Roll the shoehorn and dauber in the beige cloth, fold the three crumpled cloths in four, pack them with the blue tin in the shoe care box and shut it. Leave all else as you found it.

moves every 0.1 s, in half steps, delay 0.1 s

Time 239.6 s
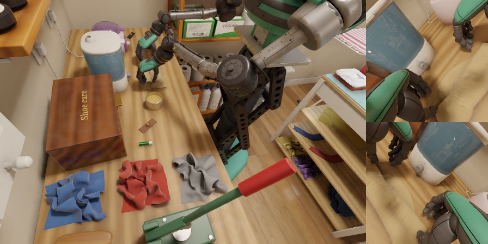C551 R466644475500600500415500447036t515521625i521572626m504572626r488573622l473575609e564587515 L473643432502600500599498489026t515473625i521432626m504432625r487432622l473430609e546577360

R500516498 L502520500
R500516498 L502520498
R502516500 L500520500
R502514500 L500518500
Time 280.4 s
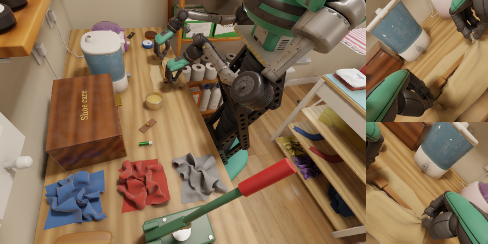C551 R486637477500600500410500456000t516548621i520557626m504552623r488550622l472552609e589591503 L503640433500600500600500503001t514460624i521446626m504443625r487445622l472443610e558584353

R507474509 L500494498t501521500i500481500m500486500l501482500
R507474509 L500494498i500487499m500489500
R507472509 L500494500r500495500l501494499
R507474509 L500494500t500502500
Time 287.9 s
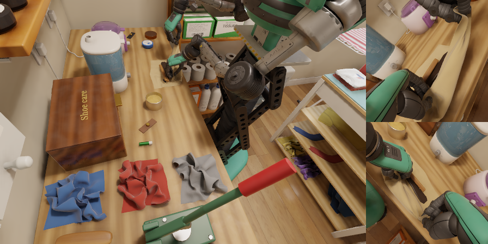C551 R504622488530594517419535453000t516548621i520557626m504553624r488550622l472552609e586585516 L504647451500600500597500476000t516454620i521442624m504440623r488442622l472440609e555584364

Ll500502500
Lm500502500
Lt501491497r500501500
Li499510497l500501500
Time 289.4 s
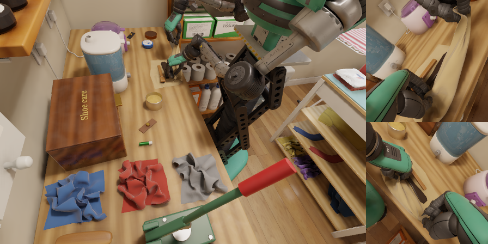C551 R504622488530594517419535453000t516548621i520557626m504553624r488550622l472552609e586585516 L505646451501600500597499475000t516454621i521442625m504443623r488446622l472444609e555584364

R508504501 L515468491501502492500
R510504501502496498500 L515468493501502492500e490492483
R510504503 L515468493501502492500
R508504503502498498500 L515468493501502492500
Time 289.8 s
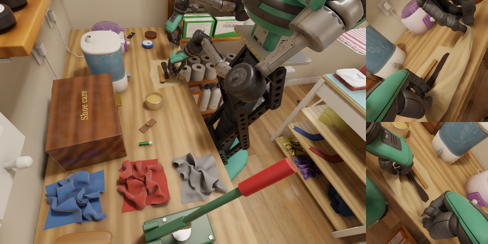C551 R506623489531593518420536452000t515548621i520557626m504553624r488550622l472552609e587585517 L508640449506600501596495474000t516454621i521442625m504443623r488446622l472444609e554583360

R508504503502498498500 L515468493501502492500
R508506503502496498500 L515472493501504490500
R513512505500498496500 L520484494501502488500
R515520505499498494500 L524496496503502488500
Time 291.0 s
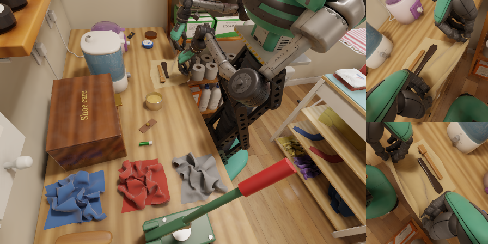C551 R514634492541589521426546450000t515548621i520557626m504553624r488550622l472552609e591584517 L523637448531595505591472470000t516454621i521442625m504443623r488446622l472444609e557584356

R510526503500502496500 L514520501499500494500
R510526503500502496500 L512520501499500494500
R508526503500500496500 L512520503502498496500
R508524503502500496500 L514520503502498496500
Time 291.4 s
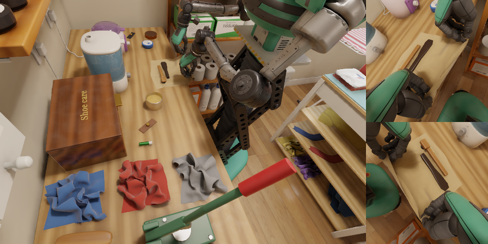C551 R516639493544587520427548451000t515548621i520557626m504553624r488550622l472552609e592584516 L526641448534594505590469470000t516454621i521442625m504443623r488446622l472444609e559585356

R510524503502502496500 L514522501501498494500e504502500
R510522503500502496500 L512520501
R506516503
L504504500500500498500
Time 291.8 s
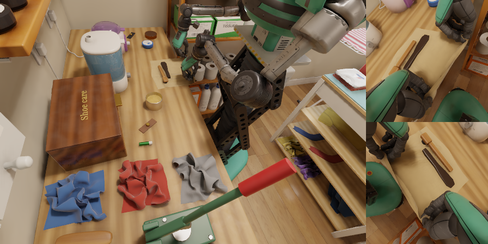C551 R518643493546586520428550452000t515548621i520557626m504553624r488550622l472552609e593584516 L528645449537593506589466471000t516454621i521442625m504443623r488446622l472444609e560586357

hold
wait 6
R500500502t502513493i500485494m501498498r499502500l500501500 Lt501492497i499510497m500501500r500499500l500499500
R502502502t501499499i500496497m500505500r499509501l499508501 L502500500t500504501i499501499m500495501r499493500l499493501
Rt500482503i500508499m500513501r500513500l500516501 L502502500t499517503i500492500m500490502r500488500l500487501
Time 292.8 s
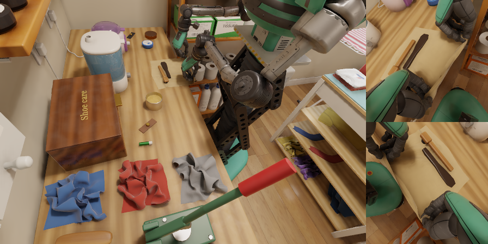C551 R518644493546586520428550452000t516548620i521557626m504553624r487551621l472553609e593584516 L528645449538592506589465471000t516454621i521442625m504443624r488446622l472444609e560586357

R502502500t499476504i500512500m500515502r500516500l500514500 L504502500t499522503i500489500m500488501r500492499l500489500
R502502500t499476504i500512501m500512502 Lt499519503i500489501m500492501r500490500l501492499
R504502500t499488502i500506501r500507500l501506499 L502500502t500509501i500495500l500495499
R504502502t500497500i500502500m500502500 L502500502
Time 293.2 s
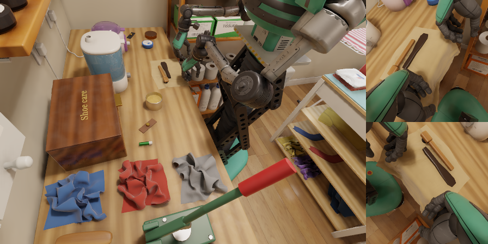C551 R518644494546586520428550452029t515525624i521569626m504569625r487568622l472568609e593583516 L529645449538592506589465471028t515475624i521431626m504431625r488433621l472431609e560586357

R500498500 L502498502500500502500l500498500
R494484499500500502500 L498482496498500504500
R487466495499502506500 L491466491497500508500
R485454495499502508500 L487454487497498510500
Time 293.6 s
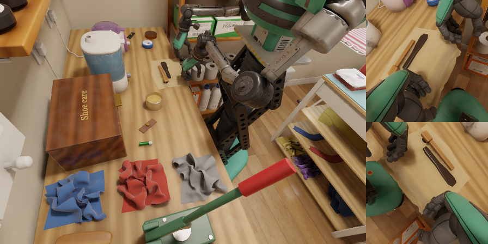C551 R518643494546587520428549452030t515524624i521570625m504570625r487570622l473572609e593583516 L529643448536593505590467471030t515476624i521431625m504431625r487430622l472428609e560586356

R485452493499502506500 L487452487497498512500
R484452496499502506500 L487452487497498512500
R481456492499502508500 L485456485497500512500
R476470482497504512500 L481468474497504514500
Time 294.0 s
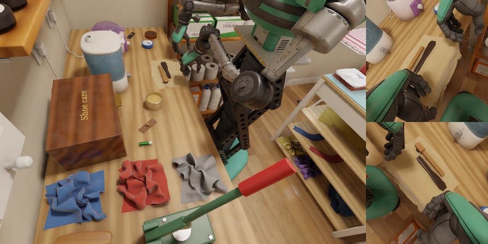C551 R515633492541589518424545452030t515524624i521570625m504570625r487570622l473572609e593583517 L526634446528596504593474473030t515476624i521431625m504431625r487430622l472428609e558584353

R469486469497506514500 L478480462498508516500e494482460
R464494459496506516500 L478488454498510518500e497480450
R462494455496506516500 L478490454500512518500
R464496457494506517500 L479492454500512518500
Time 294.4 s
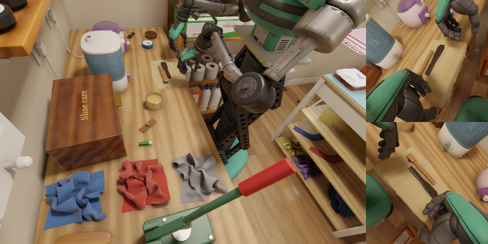C551 R508630486533593515419536454030t515524624i521570625m504570625r487570622l473572609e591586513 L521630438516599502594485468030t515476624i521431625m504431625r487430622l472428609e558581344

R464496459494506517500 L478490454498512518500
R466496459494506519500 L478490454498510518500
R466498457496506516500t500502500i500498500m500498500r500498500l500498500 L478490456500510518500t500502500i500497500m500497500r500497500l500498500
R470502455495506515500t500505499i500497499 L478494464502510516500t500507500i500493500m500493500r500493500l500493500
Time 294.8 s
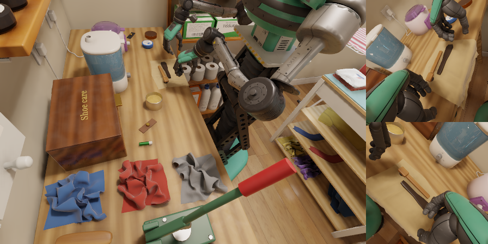C551 R500630477522597510413524457030t515524624i521570625m504570625r487570622l473572609e589589509 L516628429504600500592496461030t515476624i521431625m504431625r487430622l472428609e560577335

R475508452495508513500t500502500i500498500e499516464 L479496474503510510500
R479512450495508513500t500505499i500497499 L480500480503510508500
R479514448495508513500t500499501i500500501 L480500482505510508500
R479514448495508513500t500503500i500499500m500498500 L482500482505510508500
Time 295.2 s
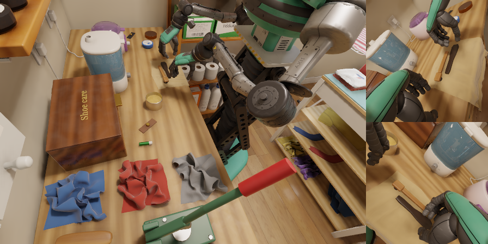C551 R495631468514599506409515461023t515529624i521566625m504568625r487568622l473570609e588592502 L511628424496600502589504454043t515482624i521424625m504424625r487423622l472421609e562574329

R479514450495508513500t500497501i500501501m500499500e494508480 L480500480505510506500
R479512450495508513500e489504493 L480500480503510506500
R479512450497508512500i500501500m500501500e487504491 L480500480505510508500
R479512450495508513500t500499500e487506487 L480500482505510508500
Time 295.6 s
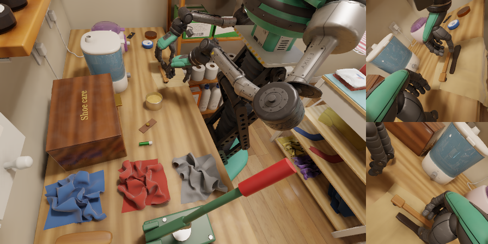C551 R490634457506600502406507465025t515527624i521567626m504567625r487568622l473570609e586593499 L507628420492600505585509448043t515483624i521424625m504424625r487423622l472421609e564571325

R481514454495506511500e485504491 L482500482505510506500
R487508469497504506500e488502499 L489500487502506504500
L495498494
hold
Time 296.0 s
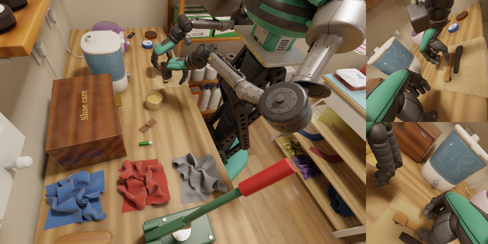C551 R487636449501600500405501469026t515526624i521567625m504568625r487568622l473570609e584594498 L504628417489599508582514444043t515483624i521424625m504424625r487423622l472421609e564568322

hold
hold
R502514500t500501500r500499500l500499500
R502526500500498500500i500499500m500499500
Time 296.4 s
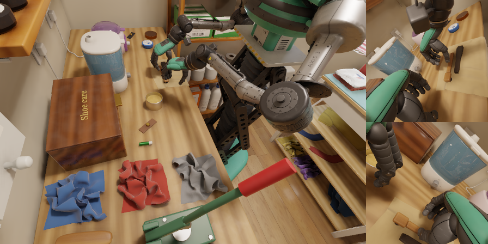C551 R487636449501600500405500469026t515526624i521567625m504568625r487568622l473570609e584594498 L504628417489599508582514444043t515483624i521424625m504424625r487423622l472421609e564568322

R502534500
R502532502
R502528502500498500500
R502520500
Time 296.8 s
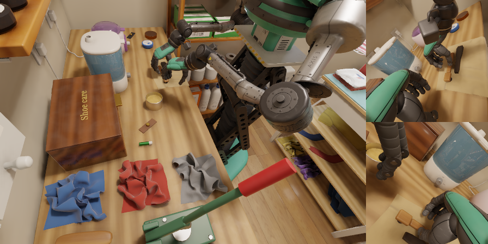C551 R487643450501600500405501468024t515527624i521567625m504567625r487567622l473569609e584593498 L504628417489599508582514444043t515483624i521424625m504424625r487423622l472421609e564569322

R500516500
R500514500
R500510500
hold
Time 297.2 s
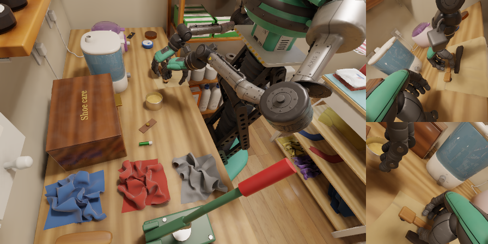C551 R487646450501600500405501467024t515527624i521567625m504567625r487567622l473569609e584593498 L504628417489599508582514444043t515483624i521424625m504424625r487423622l472421609e564569322

hold
Rt500503500i500497500m500497500r500497500l500497500
R502500500t500505500i500495500m500495500r500495500l500495500
Ri500495500m500495500r500495500
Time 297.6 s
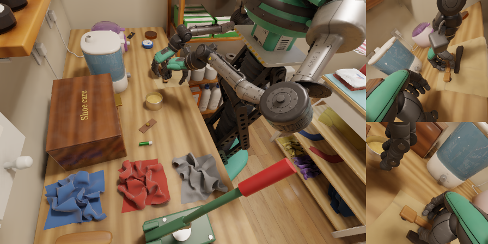C551 R487647449501600500405500467022t515529624i521565625m504565625r487565622l473567609e584593498 L504628417489599508582514444043t515483624i521424625m504424625r487423622l472421609e564569322

Rt500504500i500495500m500495500r500495500l500495500
Rt500501500i500499500m500499500l500496500
Rt500506498i500497499m500499499r500495500l500495500
Rt501511496i500495498m500498499
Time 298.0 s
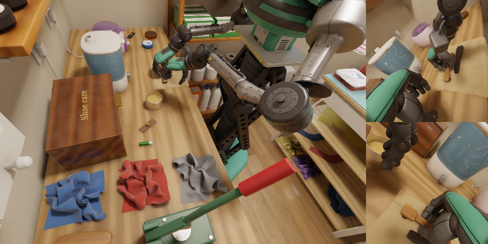C551 R488647449501600500405500467015t515531625i521561626m504561625r487560622l473561609e585593498 L504628417489599508582514444043t515483624i521424625m504424625r487423622l472421609e564569322

Rt501514496i500493498m500497499
Rm500497499r500497499
Ri499492498m500497499l500499500
R502498502t500512496i499491497
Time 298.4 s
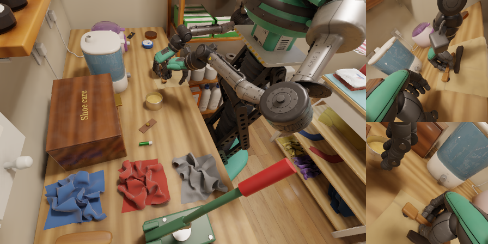C551 R488647449501600500405500467012t516534624i521561626m504560625r487558622l473559609e585593498 L504628417489599508582514444043t515483624i521424625m504424625r487423622l472421609e564568322

Rr501497499
R504500502
R502500500
hold
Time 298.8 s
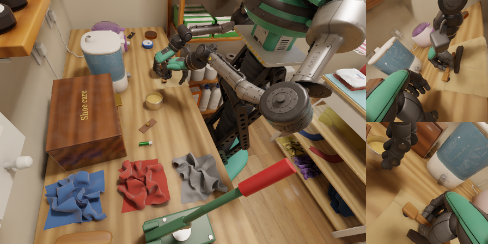C551 R488647450501600500405500467011t516534624i521560625m504560625r488557622l473558609e585593498 L504628417489599508582514444043t515483624i521424625m504424625r487423622l472421609e564568322

hold
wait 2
R500492500
R502486500
R502482502
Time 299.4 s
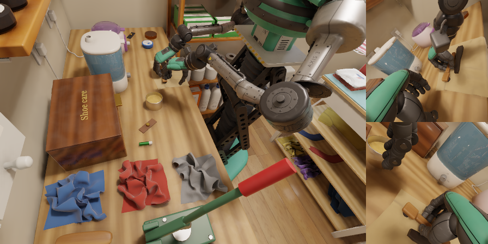C551 R488646450500600500405500467011t516534624i521560625m504560625r488557622l473558609e585593498 L504628417489599508582514444043t515483624i521424625m504424625r487423622l472421609e564568322

R504482502
R508488503500502500500
R515494505
R518498504500504500500t499512496
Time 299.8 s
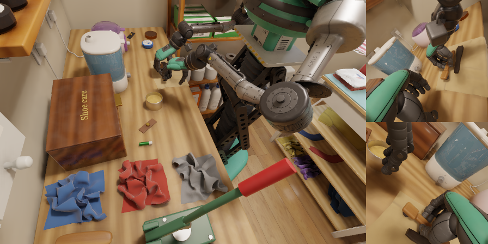C551 R489643450501600500405500468011t516534624i521560625m504560625r488557622l473558609e587593499 L504628417489599508582514444043t515483624i521424625m504424625r487423622l472421609e564568322

R521500506
R521500506500504500500
R521500506
R512504503500502500500
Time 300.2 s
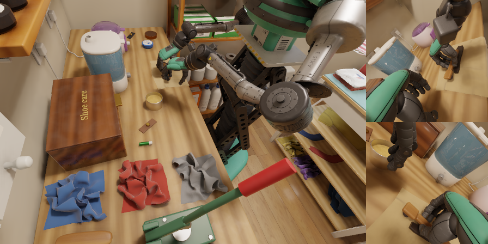C551 R493643451500600500404500470011t515534624i521560625m504560625r488557622l473558609e591591499 L504628417489599508582514444043t515483624i521424625m504424625r487423622l472421609e564568322

R506508501
R502510500
R502510500
R500508500
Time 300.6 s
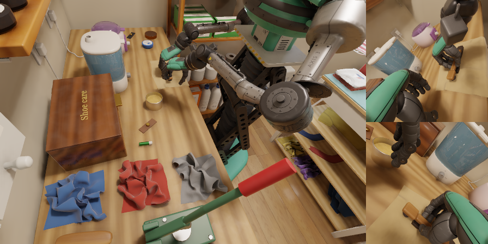C551 R495644452500600500404500471011t515534624i521560625m504560625r488557622l473558609e592591499 L504628417489599508582514444043t515483624i521424625m504424625r487423622l472421609e564568322

hold
R500500500
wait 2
R500502500500498500500
R500502500500496500500
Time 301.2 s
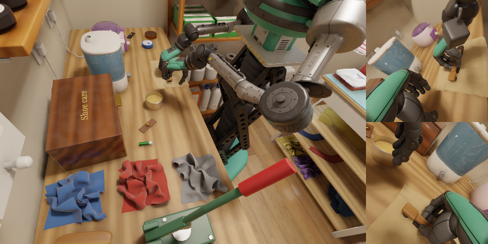C551 R495645452500600500404500471012t515534624i521560625m504560625r488557621l473558609e592591499 L504628417489599508582514444043t515483624i521424625m504424625r487423622l472421609e564569322

R502504500500494500500
R502504500500492500500
R502504502498492500500
R500504502498494500500t499509497i500494498r500499500
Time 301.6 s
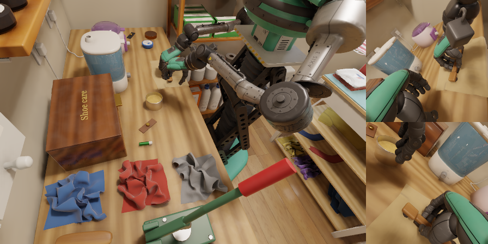C551 R495646452500600501406500466011t516534624i521560625m504560625r488556621l473558609e591591501 L504628417489599508582514444043t515483624i521424625m504424625r487423622l472421609e564568322

Rt500503499i500498499m500499499r500499500
Rt500499500i500501500m500501500r500501500l500501500
Rt500499500i500501500m500502500r500501500l500502500
R500502500t499499500i500502500m500503501r500502500l500503500
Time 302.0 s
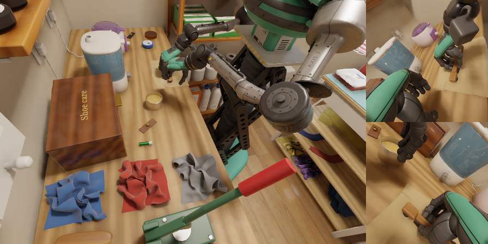C551 R495646452500600500406500465014t516532624i521561625m504560624r488557622l473558609e591591502 L504628417489599508582514444043t515483624i521424625m504424625r487423622l472421609e564569322

Rt500498500i500503500m500503500r500503500l500503500
Rt500495500i500505500m500506500r500507500l500507500
Rt500495500m500505500r500509500l500509500
Rt499497500
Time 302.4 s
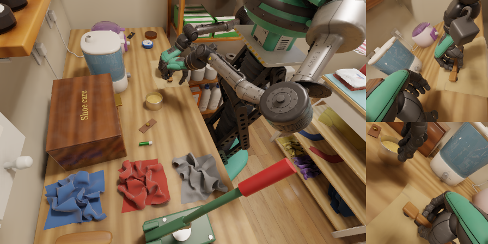C551 R495646452500600500406500465022t516529624i521566625m504565625r488562622l472564609e591591502 L504628417489599508582514444043t515483624i521424625m504424625r487423622l472421609e564569322

hold
hold
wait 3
R500498500
R500484500
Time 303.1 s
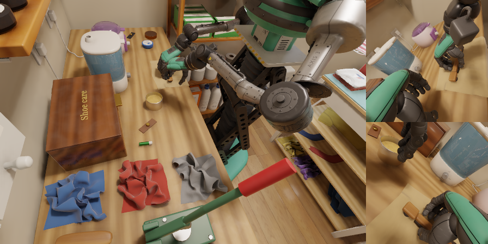C551 R495646452500600500406500465026t515527624i521567625m504567625r488568622l472570609e591591502 L504628417489599508582514444043t515483624i521424625m504424625r487423622l472421609e564568322

R500468500
R500460500
R500462500
R500476500
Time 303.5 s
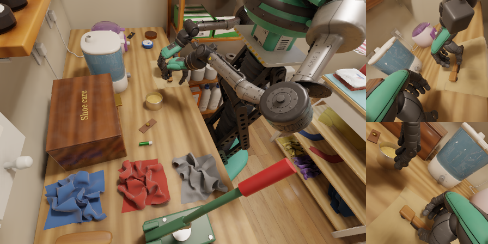C551 R495640452500600500406500465026t515527624i521567625m504567625r488568622l472570609e591590503 L504628417489599508582514444043t515483624i521424625m504424625r487423622l472421609e564568322

hold
hold
R486496523500498500500t500497500i500503500m500503500r500503500l500503500
R474494547500496500500t500491500i500509500m500509500r500509500l500509500
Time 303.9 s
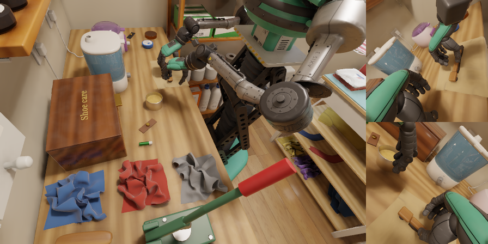C551 R494638453500600500407500464026t515526624i521568625m504568625r488568622l473570609e590590504 L504628417489599508582514444043t515483624i521424625m504424625r487423622l472421609e564569322

R466494562
R466496564500496498500
R466494562
R468492561500496500500
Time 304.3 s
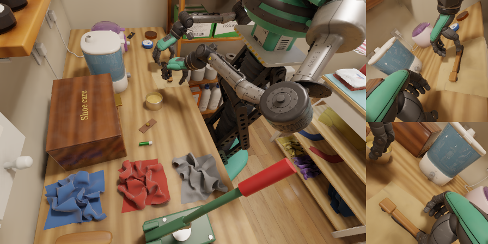C551 R488637465501600500408501462043t515518624i521576625m504576625r488577622l472578609e585588512 L504628417489599508582514444043t515483624i521424625m504424625r487423622l472421609e564569322

R468492559
R467494557500496500500 L498500502500498500500
R476500542 L491508509500486498500
R482504526 L482516518497472494500
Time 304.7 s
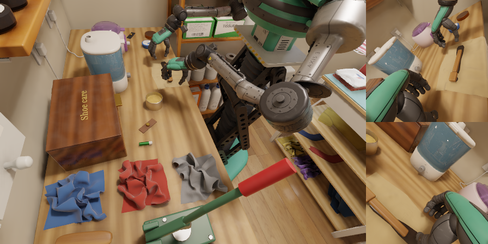C551 R481636476501600500409500459043t515518624i521576625m504576625r488577622l472578609e580584519 L503628418489599508584514447043t515483624i521424625m504424625r487423622l472421609e564570323

R487508515 L478522524497462492500
R489508513 L476522524497460492500e481536558
R489506513 L478522522497462492500e481532558
R489506513 L476522522497462492500e482528560
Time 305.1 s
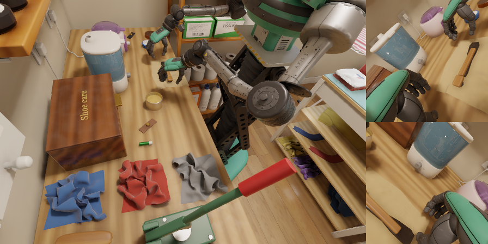C551 R479637479501600500409500459043t515518624i521576625m504576625r488577622l472578609e579584520 L499633422493600503595508470043t515483624i521424625m504424625r487423622l472421609e561577335

R489506513 L476522522497462492500
R489508513 L476520524497462494500
R489508515 L476522524497462494500
R489508513 L478520522497464494500
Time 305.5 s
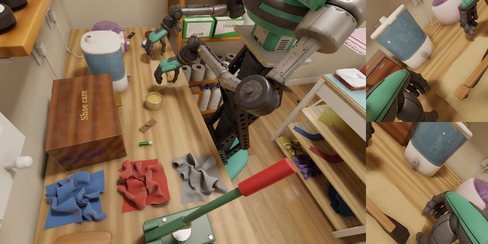C551 R477639481501600500409500459043t515518624i521576625m504576625r488577622l472578609e577584520 L494637427498600501600502496043t515483624i521424625m504424625r487423622l472421609e558582348

R493504509 L485512513500478496500
L496504504500492498500
L500500498
hold
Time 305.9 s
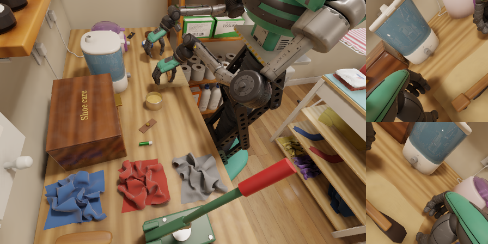C551 R476640483501600500409500460043t515518624i521576625m504576625r488577622l472578609e576584521 L493639428500600500600500507043t515483624i521424625m504424625r487423622l472421609e557583353

L500500500
hold
L500502502l500501500
R500506500 L499510508500496500500
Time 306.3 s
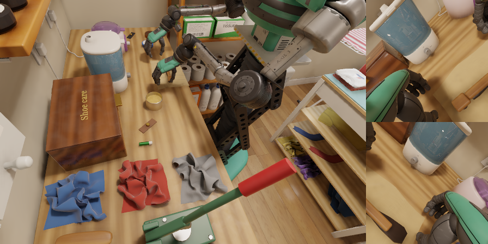C551 R476640483501600500409500460043t515518624i521576625m504576625r488577622l472578609e576584521 L493639428500600500600500506043t515483624i521424625m504424625r487423622l472421609e557583353

R502514498500500502500 L499520514500492500500
R502518498 L500526520500490502500t500499500
R502520500 L498526520500490502500
R502516500 L499522514
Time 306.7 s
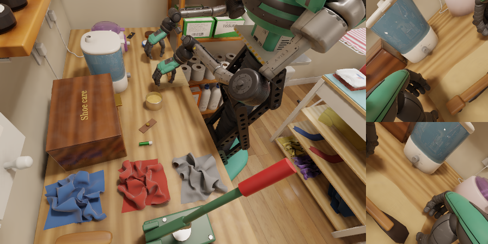C551 R476643482500600500409500460043t515518624i521576625m504576625r488577622l472578609e577584520 L492644432499600500599501512043t515482624i521424625m504424625r487423622l472422609e558585359

R500514500 L500516504
R500514500 L500514500
R500514500 L500512500
R502512498 L500512500
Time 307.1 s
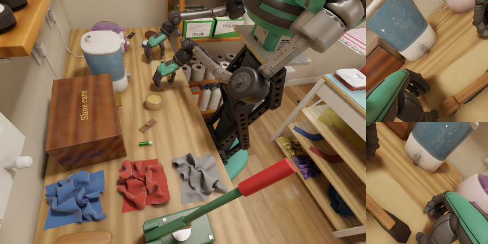C551 R476646482500600500408500460043t515518624i521576625m504576625r488577622l472578609e577585519 L492647433499600500599501513043t515482624i521424625m504424625r487423622l472422609e558586361

R500512500 L500512500e496498500
R500514500 L500514500
R500512500t500502500i500498500m500498500r500498500l500498500 L500512500t500498500i500502500m500502500r500502500l500502500
R500508498t500505500i500497500m500499500 L498508498t500495500
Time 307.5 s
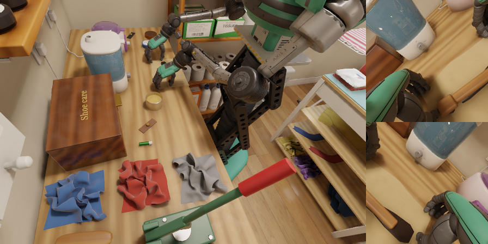C551 R476648482500600500409500460043t515518624i521576625m504576625r488576622l472578609e576585518 L492649433499600500599501513042t515482624i521424625m504424625r487423622l472422609e558585361

R498504498t500502500i500498500m500498500r500498500l500497500 Lt500498500m500502500r500502500l500503500
Rt500504500i500497500r500494500l500495500 L496506496t501494499i500502500m500502500r500506500l500505500
R496504498t501513498i500492499m500496500l500495500 Lt501484497i500508499m500504499r500506500l500505500
Rt502523494i500488497m500494498r500495500l500496500 L494506497t502475493i499512497m500507498
